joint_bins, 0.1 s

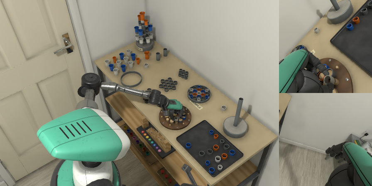R joints 77 68 -43 129 70 -95 52, 454 -229 262, 0 0 -100, 100 0 0, 96, tips 15 -12 123, 21 106 124, 4 106 125, -13 107 122, -28 104 102. L joints 36 85 -40 115 54 -50 47, 504 374 59, 3 -1 -100, -99 -10 -3, 8, tips 15 -29 124, 15 -61 125, 6 -45 65, -10 -42 58, -22 -41 52. Torso joints 221. Base. Camera 154 -680 1395, 11 69 -71, 97 -23 -8

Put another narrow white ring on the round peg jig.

128 128 128 128 128 128 128 255 128 128 128 128 128 128 128 128 128 128 128 128 128 128 128 127 126 127 127 126 128 128 0 128 128 128 128 128 128 128 128 128 128 128 128 128 128 128 128 128 128 128
